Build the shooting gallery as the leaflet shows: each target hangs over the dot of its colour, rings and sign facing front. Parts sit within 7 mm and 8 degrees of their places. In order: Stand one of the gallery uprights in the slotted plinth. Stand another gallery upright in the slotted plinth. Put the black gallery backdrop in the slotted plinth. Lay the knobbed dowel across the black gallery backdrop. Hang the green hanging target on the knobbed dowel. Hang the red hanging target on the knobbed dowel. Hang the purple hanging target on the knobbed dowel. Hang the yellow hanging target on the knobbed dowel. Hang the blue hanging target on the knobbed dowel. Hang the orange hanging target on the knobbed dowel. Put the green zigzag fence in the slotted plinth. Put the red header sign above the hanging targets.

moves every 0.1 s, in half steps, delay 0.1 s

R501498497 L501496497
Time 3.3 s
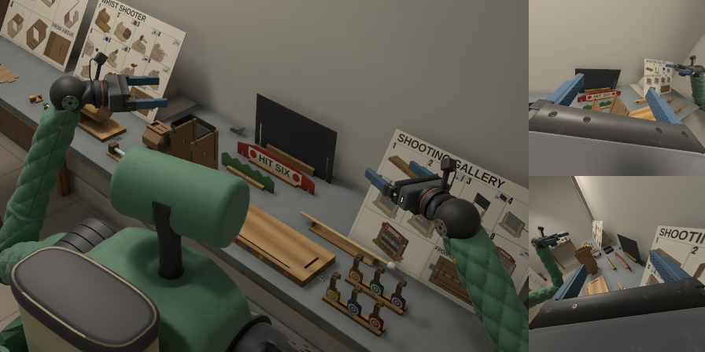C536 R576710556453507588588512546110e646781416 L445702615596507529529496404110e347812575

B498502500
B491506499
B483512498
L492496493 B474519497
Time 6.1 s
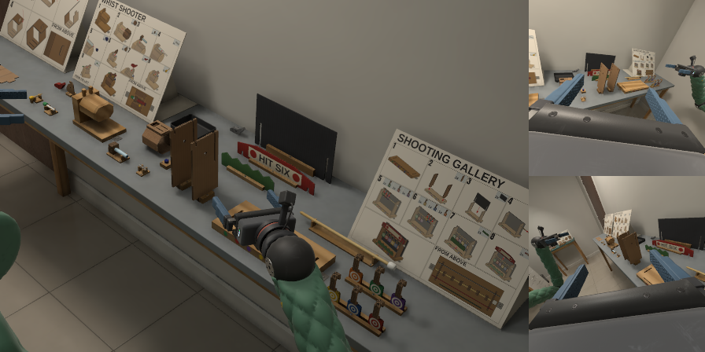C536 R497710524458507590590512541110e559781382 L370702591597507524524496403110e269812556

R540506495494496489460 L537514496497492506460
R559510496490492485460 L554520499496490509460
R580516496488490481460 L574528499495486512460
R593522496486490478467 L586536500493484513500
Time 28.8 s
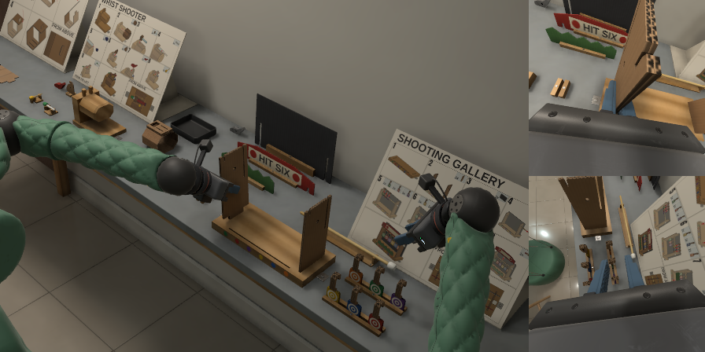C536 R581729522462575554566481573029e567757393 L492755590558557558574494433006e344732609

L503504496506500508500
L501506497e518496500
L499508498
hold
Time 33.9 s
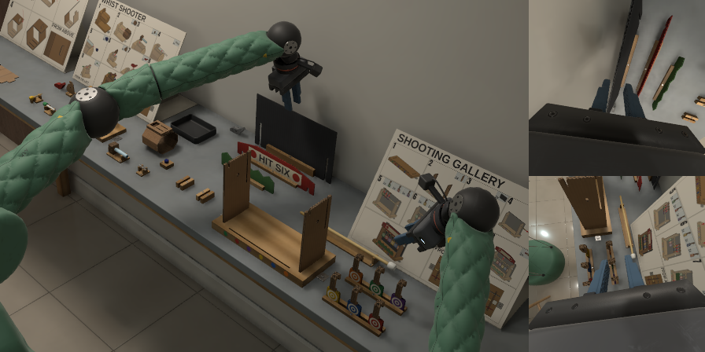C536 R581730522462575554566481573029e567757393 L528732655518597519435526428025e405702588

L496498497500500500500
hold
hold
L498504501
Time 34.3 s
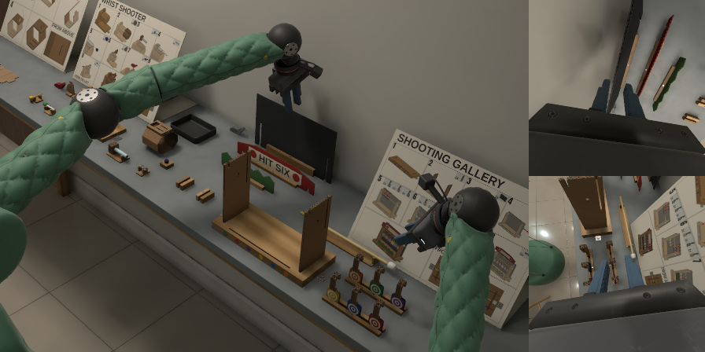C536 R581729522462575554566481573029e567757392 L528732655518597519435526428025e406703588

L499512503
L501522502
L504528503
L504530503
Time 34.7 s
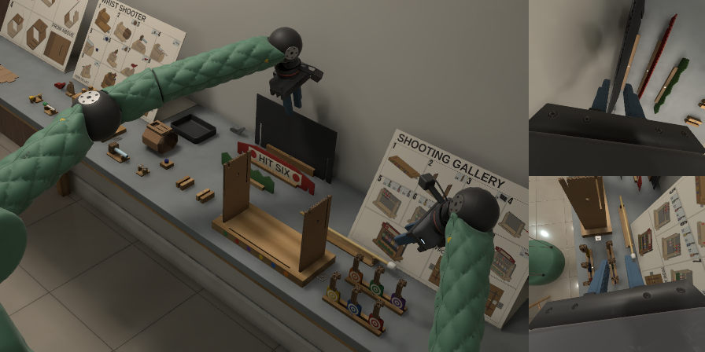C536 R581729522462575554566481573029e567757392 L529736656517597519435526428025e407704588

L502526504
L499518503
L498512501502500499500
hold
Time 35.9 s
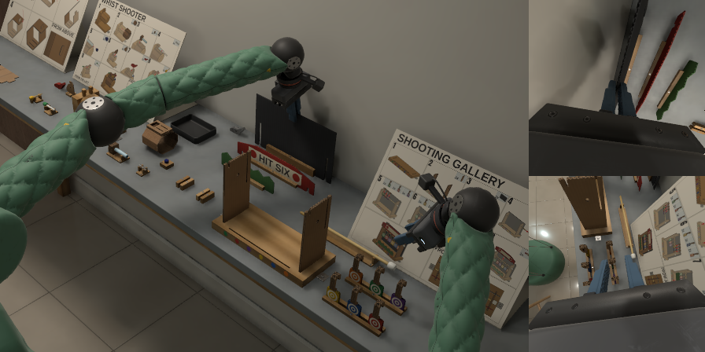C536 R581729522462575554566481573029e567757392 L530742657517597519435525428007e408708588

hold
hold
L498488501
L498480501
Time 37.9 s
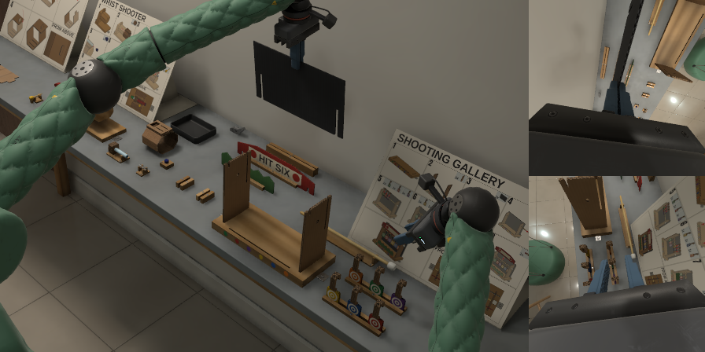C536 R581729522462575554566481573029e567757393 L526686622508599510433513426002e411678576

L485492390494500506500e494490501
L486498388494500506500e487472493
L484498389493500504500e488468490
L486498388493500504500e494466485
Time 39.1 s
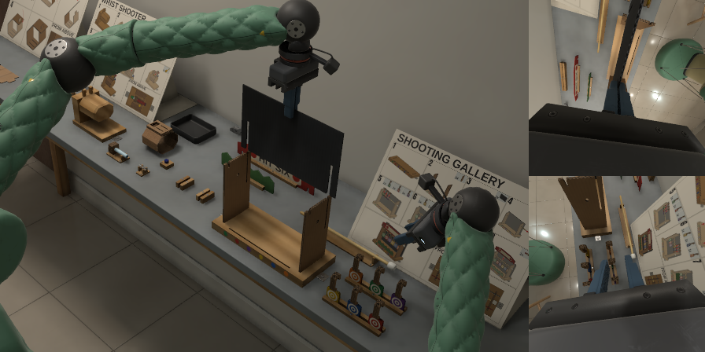C536 R581730522462575554566481573029e567757393 L521690573500600500433500426002e398667577

hold
hold
L497498499
L496502500
L495504498
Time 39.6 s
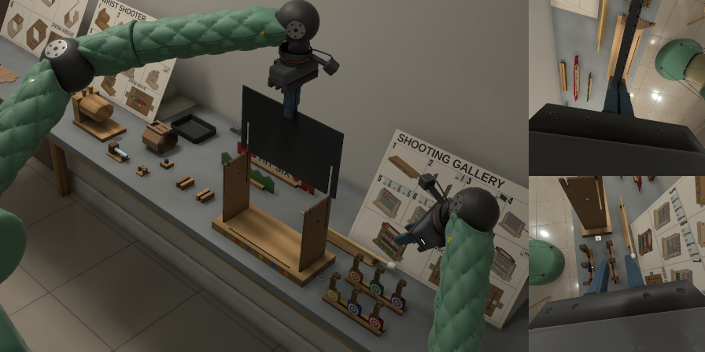C536 R581729522462575554566481573029e567757393 L521690573500600500433500426002e398667578

L495506498
L497506499
L497506499
L497506499
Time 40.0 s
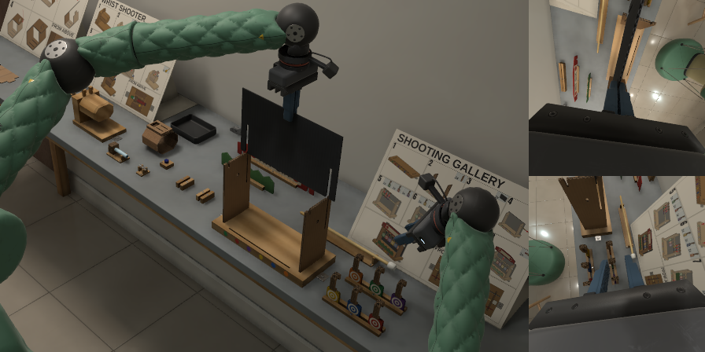C536 R581729522462575554566481573029e567757393 L521692573500600500433500426002e397668578

L496504500
hold
hold
hold
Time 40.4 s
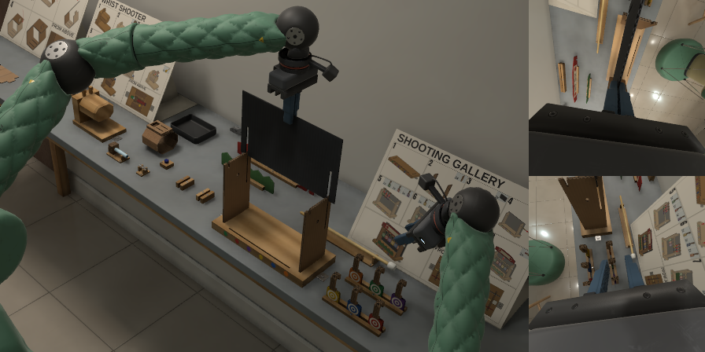C536 R581729522462575554566481573029e567757393 L521694573500600500433500426002e397669579

hold
hold
L496496497
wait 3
L496506500
L496520500
L496538500
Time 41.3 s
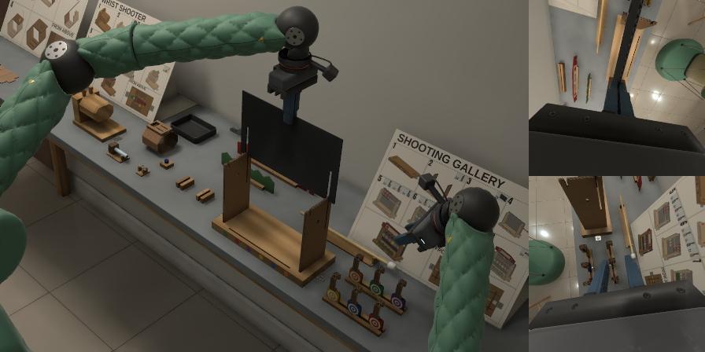C536 R581729522462575554566481573029e567757393 L521694572500600500433500426002e397669579

L497550499
L497558499
L497556499
L497546499
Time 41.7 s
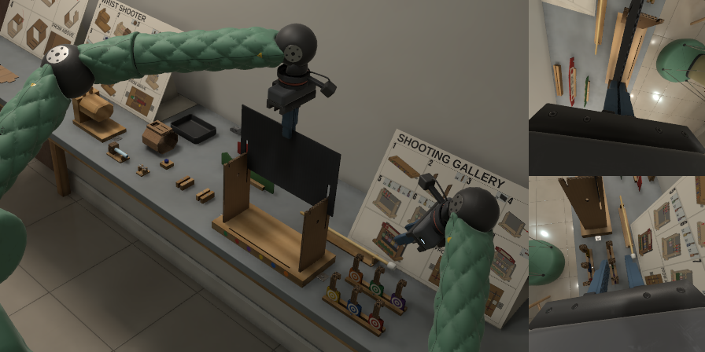C536 R581729522462575554566481573029e567757393 L521705573500600500433500426002e396674582

L497536499e515522503
L496526500
L495526498
L495536498
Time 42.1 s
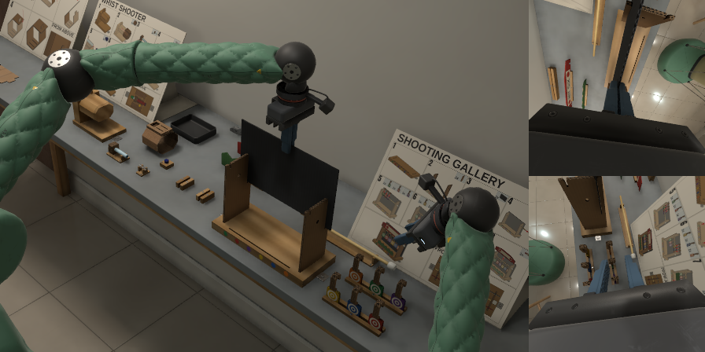C536 R581729522462575554566481573029e567757393 L521714573500600500433500426002e395677584

L497550499
L498558501
L497558499
L497548499
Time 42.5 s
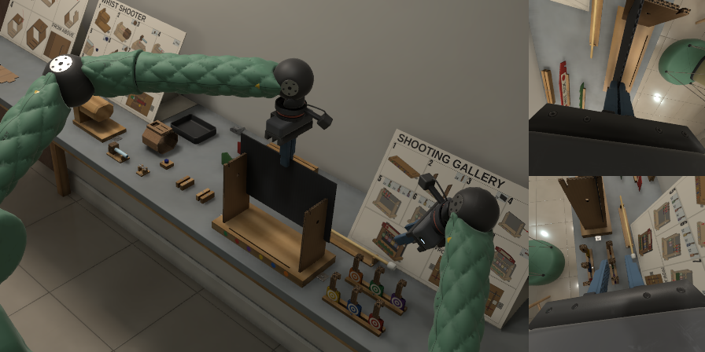C536 R581729522462575554566481573029e567757393 L521724573500600500433500426002e395682587

L497540499
L497528499
L496516500
L496504500
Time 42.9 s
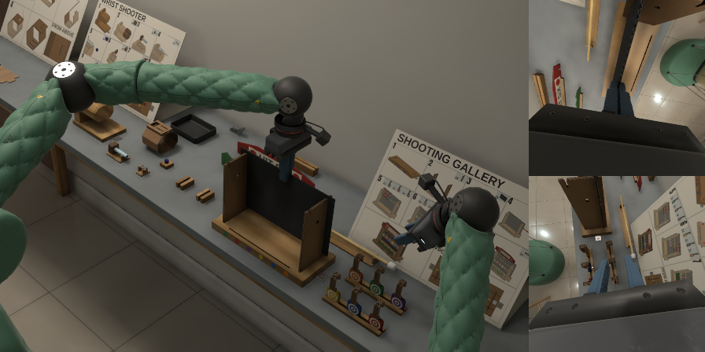C536 R581729522462575554566481573029e567757393 L521733572500600500433500426002e395686589

L497500499
hold
hold
R497502506 L497498499500500500522
R497512515 L497496499
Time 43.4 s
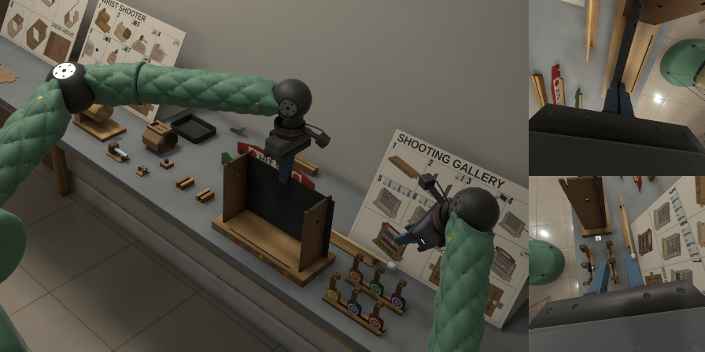C536 R581729522462575554566481573029e567757393 L521734572500600500433500426002e395687589

R498524530 L496488500
R499538546 L496476500
R499550557 L497456499
R501560563 L496442502e517480484
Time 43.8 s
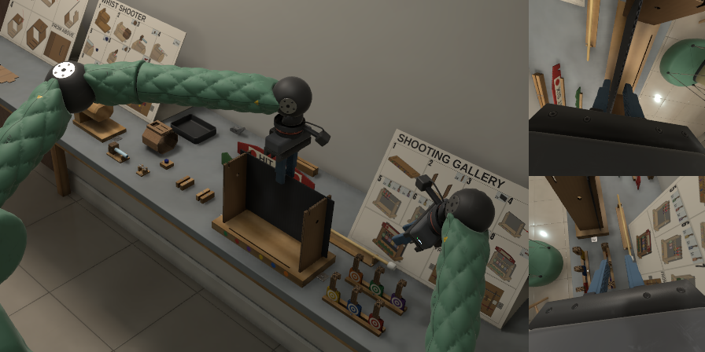C536 R582735528462575554566481573029e566759397 L521732573500600500433500426024e395686589

R503566557 L491442514499500498500
R506564546 L484454529497500495500
R507558535 L476472553494500492500
R505558527 L467476574491500491500
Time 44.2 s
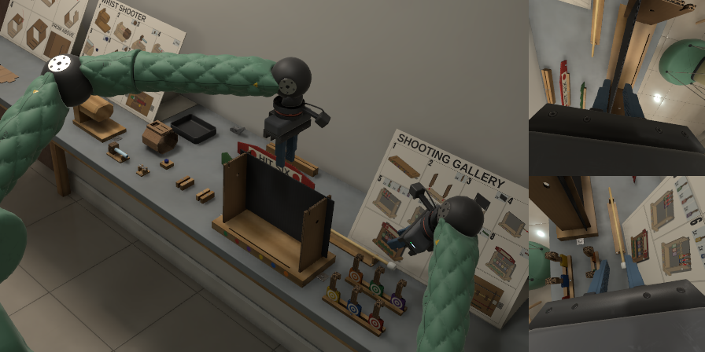C536 R583749540462575554566481573029e565764404 L520722575501600499433500426024e393682588

R507554517 L463480588490500489500
R507546512 L461478593489500488500
R506534506 L461478593489500488500
R502522504 L460480591489500488500e474526518
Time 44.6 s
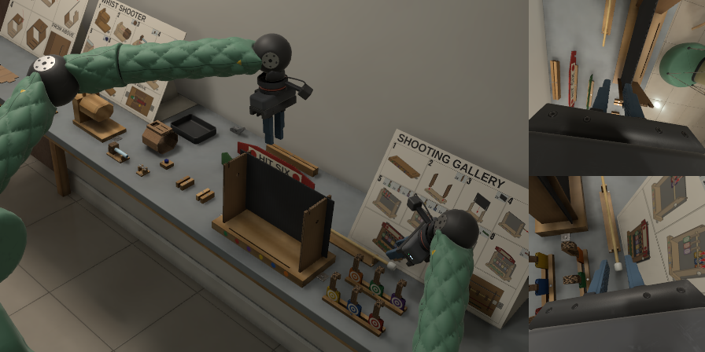C536 R585761544462575554566481573029e563769406 L513718593509599492433500426024e382686594

R501510502 L461490593489500488500
L460502591489500488500
L464524582490500489500
L467540574493500490500
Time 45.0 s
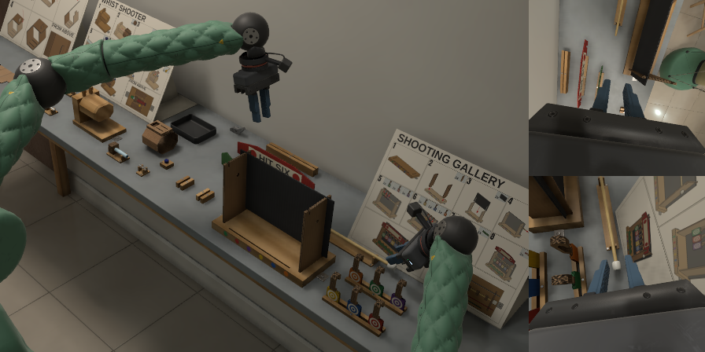C536 R586765545462575554566481573029e563770406 L505716613517597484433500426024e373691598

L473558560494500492500
L478568548494500494500
L480576540495500496500
L482578534497498495500e495552512
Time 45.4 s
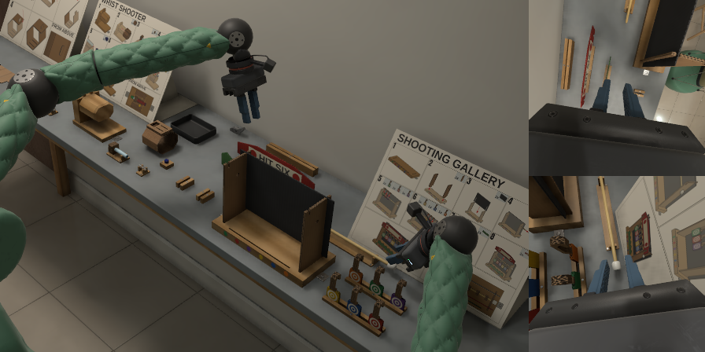C536 R586765545462575554566481573029e563770406 L499728627523595478432499426024e367701602

L482578530497500495500e498546510
L482576530498500496500
L484572529498500496500
L485562524498500496500
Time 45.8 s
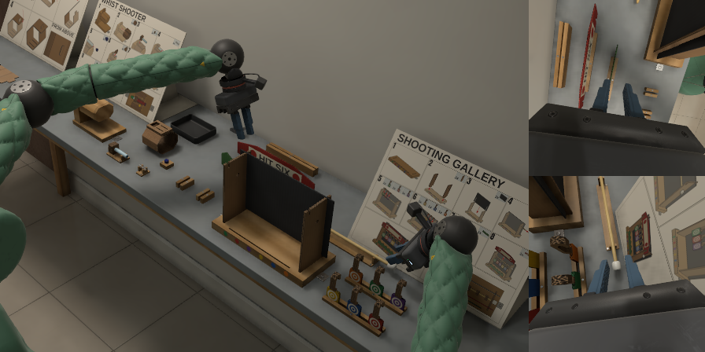C536 R586765545462575554566481573029e563770406 L496745634526594476433500426024e362710605

L489544517498500496500
L492526511
L496508505
hold
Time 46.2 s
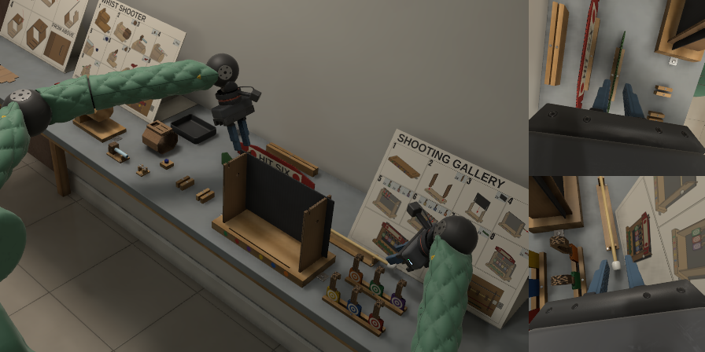C536 R586765545462575554566481573029e563770406 L494756638528593475433500426024e360716606

hold
hold
R498506501
R498518501
R497530499
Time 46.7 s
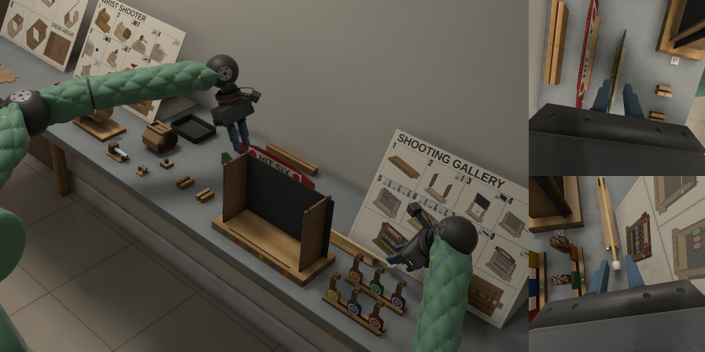C536 R586765545462575554566481573029e563771406 L494756638528593475433500426024e360716606

R499538498
R499532498
R497522499
hold
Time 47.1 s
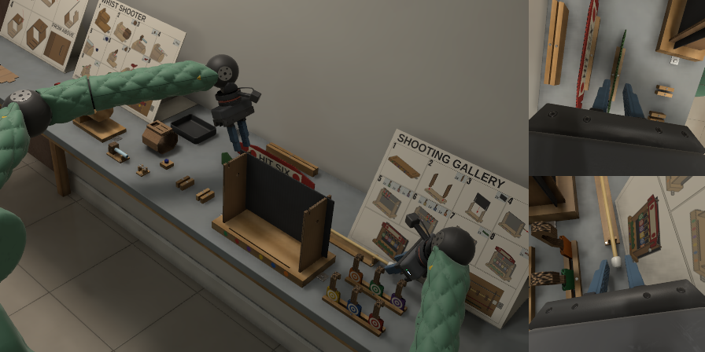C536 R586773545462575554566481573029e562774404 L494756638528593475433500426024e360716606

R496502500
hold
R497496499499500498471
hold
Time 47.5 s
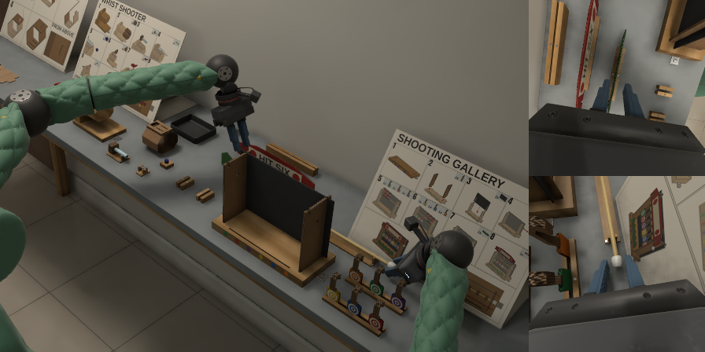C536 R586775545462575554566481573029e562774404 L494756638528593475433500426024e360716606

hold
hold
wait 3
R497486499
R497474499
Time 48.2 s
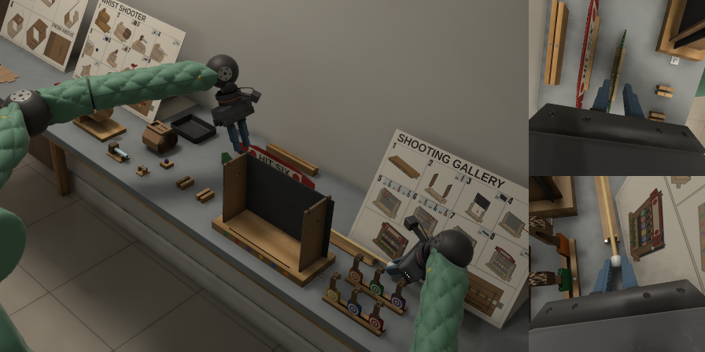C536 R586775545463575554566481573016e562774404 L494756638528593475433500426024e360716606

R500454496
R507446487
R521446466
R536456445
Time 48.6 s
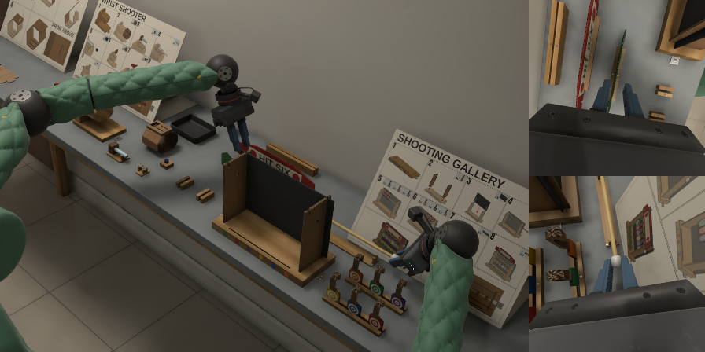C536 R587766543463575554566480573016e563771405 L494756638528593475433500426024e360716606

R550456428
R555454421
R559452415
R556454414
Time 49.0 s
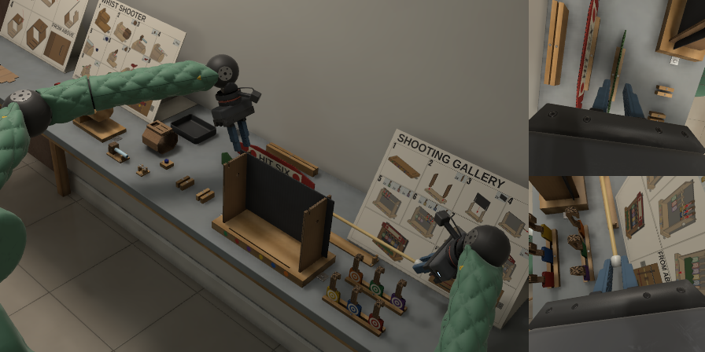C536 R598757528463575554566480573016e565766396 L494756638528593475433500426024e360716606

R547454414502500499500
R540454409506500494500
R511460410512500489500
R482464415520500483500
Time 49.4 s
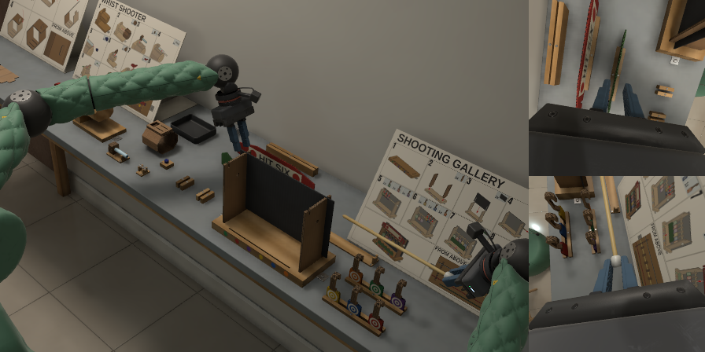C536 R608748509465574557565476572016e565761384 L494757638528593475433500426024e360716606

R461472426523500479500
R449478443523500479500
R446486470517500484500
R450492495511500492500
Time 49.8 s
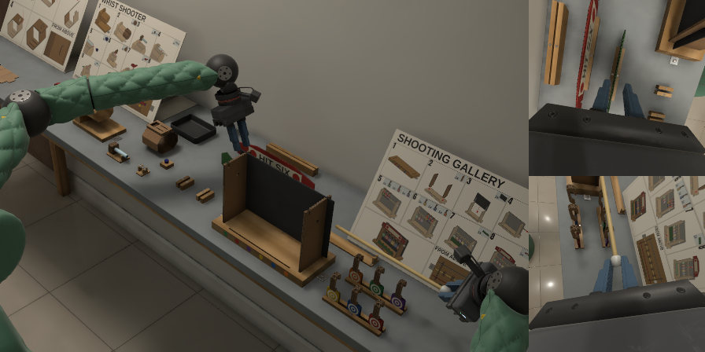C536 R600743495476569568560456566016e561759358 L494756638528593475433500426024e360716606

R462496509507498496500
R475496513
R486494507
hold
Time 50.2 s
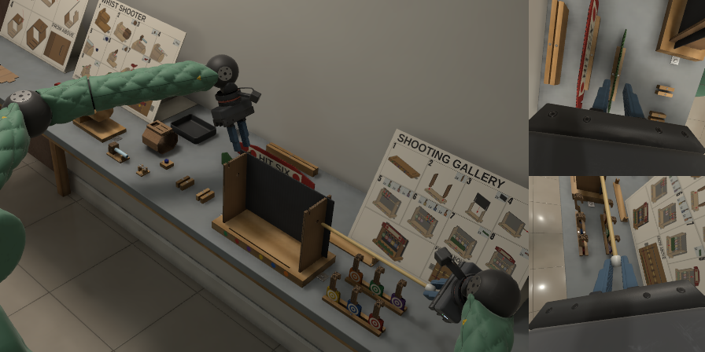C536 R594743497477567571559452565016e559759353 L494757638528593475433500426024e360716606

hold
hold
hold
R496496505
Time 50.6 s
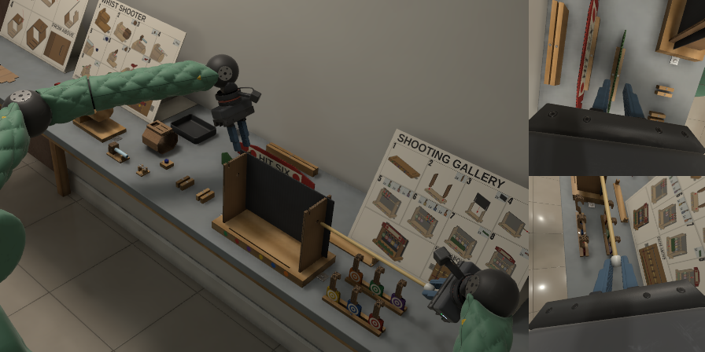C536 R593743496477567571559452565016e559759353 L494756638528593475433500426024e360716606

R492496506499500498500
R490496507
R489496506
R489498506
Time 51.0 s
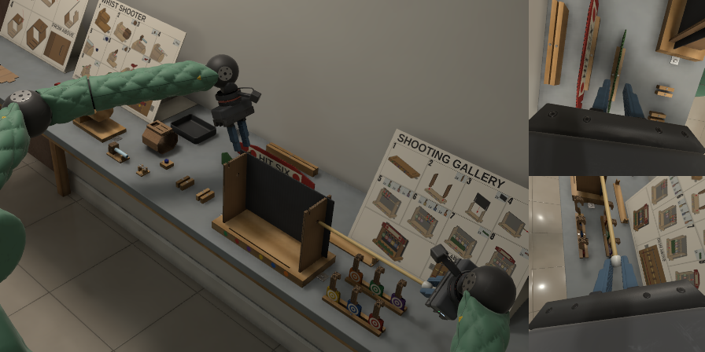C536 R592743498478568570558452565016e559759354 L494756638528593475433500426024e360716606

R489498508
R489496508
R489496506
R493496504
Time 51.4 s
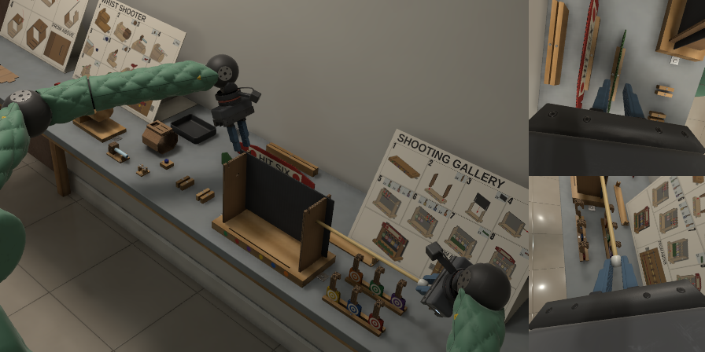C536 R590743500477568570558452565016e560760355 L494756638528593475433500426024e360716606

hold
hold
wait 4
R499496498
hold
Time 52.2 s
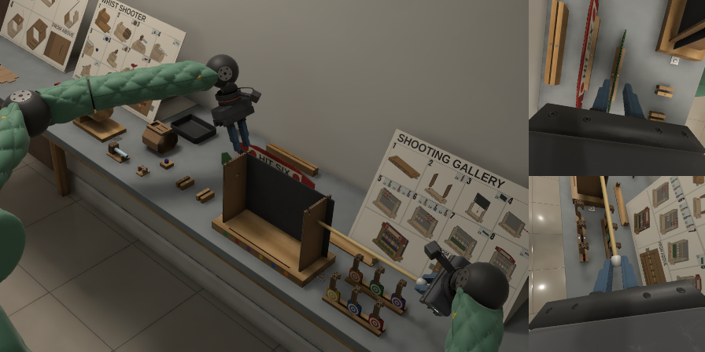C536 R590743500477568570558452565016e560760355 L494756638528593475433500426024e360716606

hold
hold
R489496506
R478496514
R461496530
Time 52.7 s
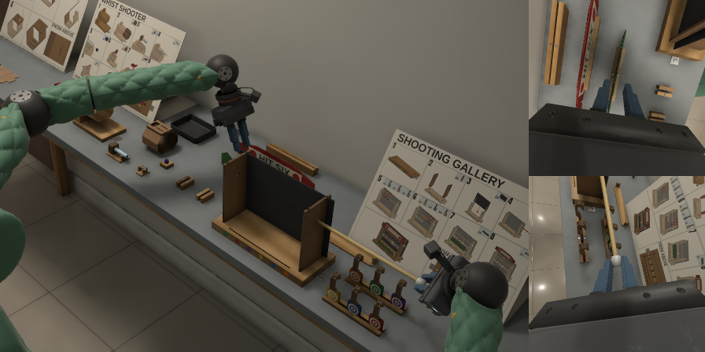C536 R589743501477568570559452565016e560760356 L494756638528593475433500426024e360716606

R450496542
R441496551
R437494556
R436496554
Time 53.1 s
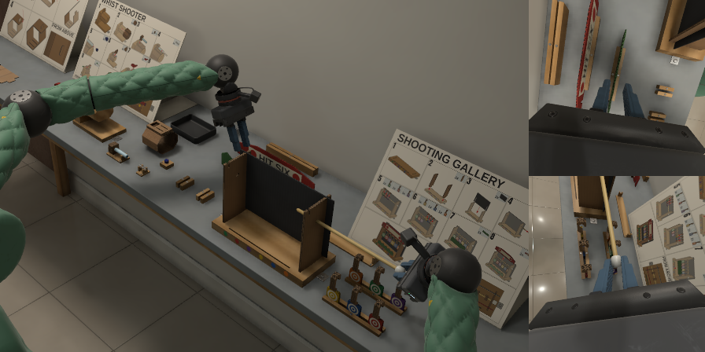C536 R579743510478568570559452565016e561762362 L494757638528593475433500426024e360716606

R436496554
R436496554
R434496555
R435496557
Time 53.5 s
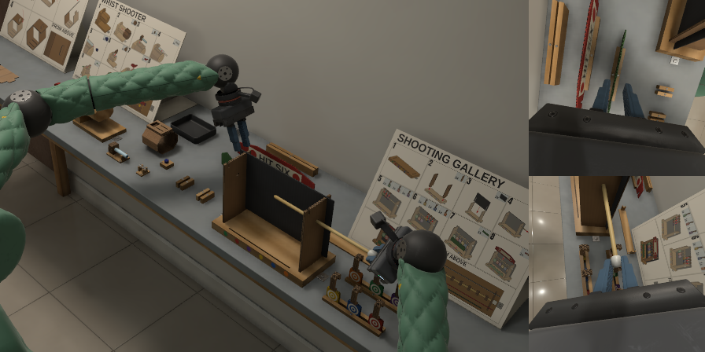C536 R566743522478568570558452565016e563765372 L494756638528593475433500426024e360716606

R436496554
R440496550
R446496547
R456496537
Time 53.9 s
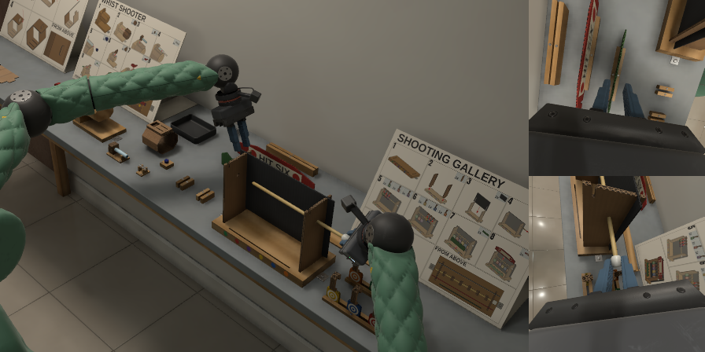C536 R553743533478568570558452565016e564768384 L494757638528593475433500426024e360716606

R468494526
R477496517
R483498511
R489496506
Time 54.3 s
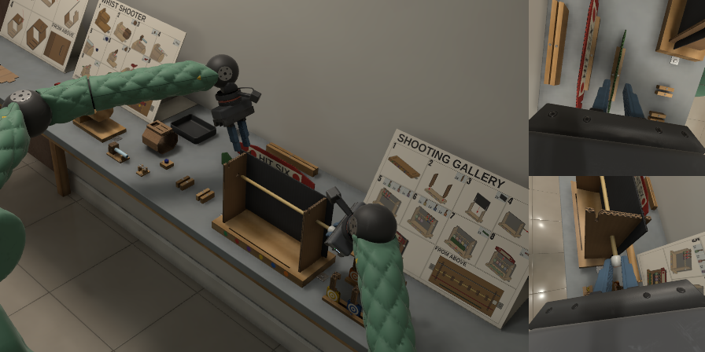C536 R547743539478568570558452565016e564769391 L494756638528593475433500426024e360716606

R495496503
hold
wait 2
R495498503
R489498506
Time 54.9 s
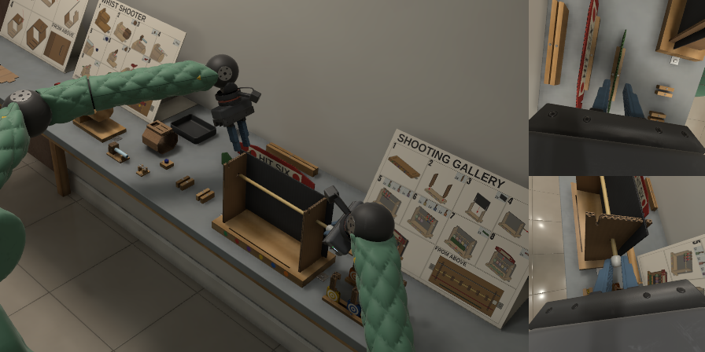C536 R546743539478568570558452565016e564769392 L494756638528593475433500426024e360716606

R488498507
R489496508
R489496508
R489496508
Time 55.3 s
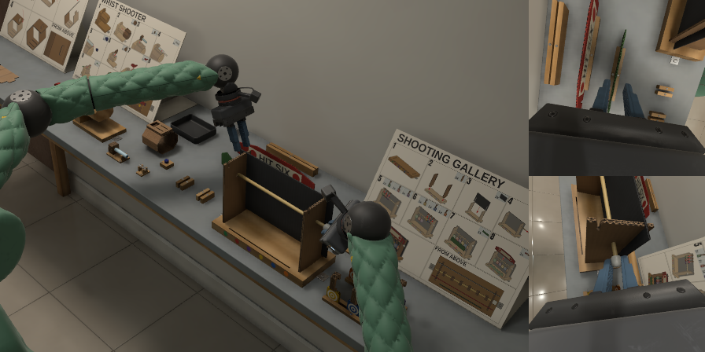C536 R545743541477567570559452565016e564769394 L494756638528593475433500426024e360716606

R489496506
R489496506
R489498508
R489498508
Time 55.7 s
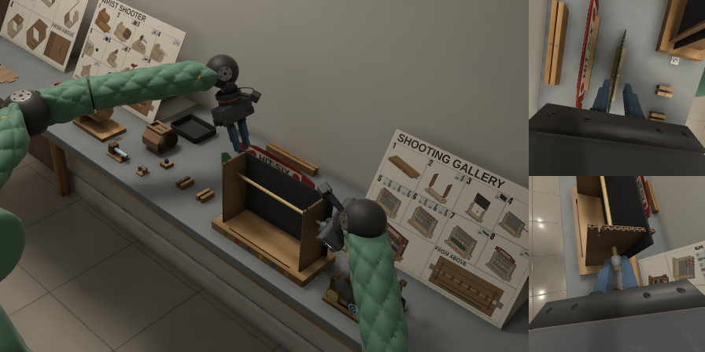C536 R543743542478568570558452565016e564769395 L494756638528593475433500426024e360716606

R488498507
R488498507
R490498507
R492498506
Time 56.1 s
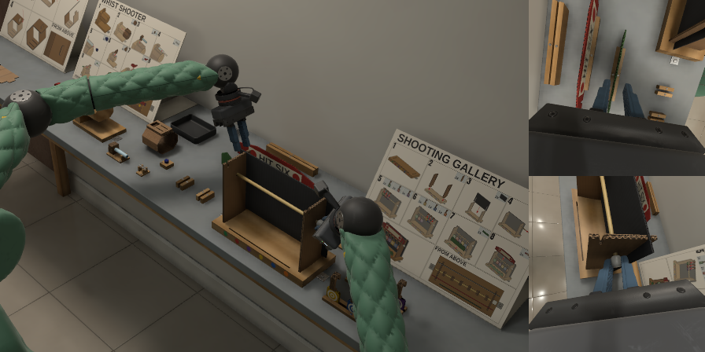C536 R541743544478567570559452565016e564770397 L494756638528593475433500426024e360716606

hold
R496498500
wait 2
R496498500500498500514
hold
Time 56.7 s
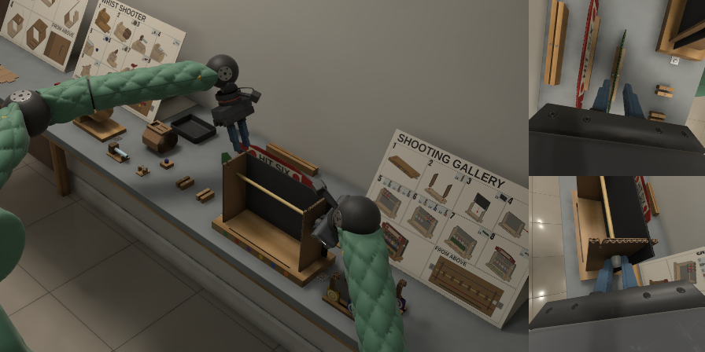C536 R541743545478567570558452565016e564770398 L494756638528593475433500426024e360716606

hold
hold
R502494495
R507490487
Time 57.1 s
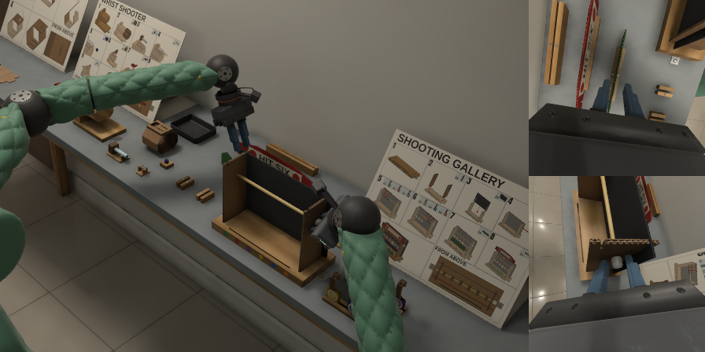C536 R540743545477567570558452566030e564770398 L494757638528593475433500426024e360716606

R515486476500502500500
R524482465
R525482462501506502500
R521488471502512504500
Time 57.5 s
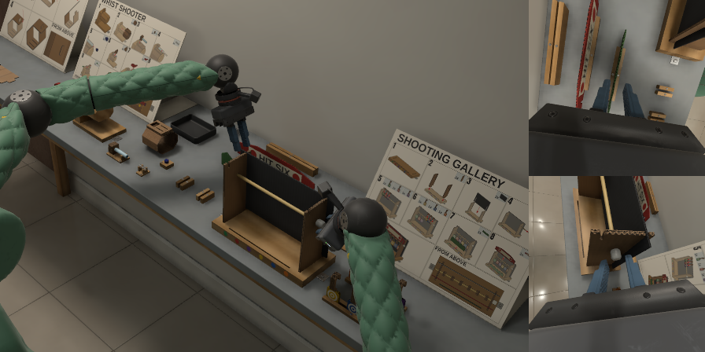C536 R544741540477567570559452565030e564768394 L494756638528593475433500426024e360716606

R512496480502520508500
R510500485503526510500
R510500485504532512500
R510500485505534513500
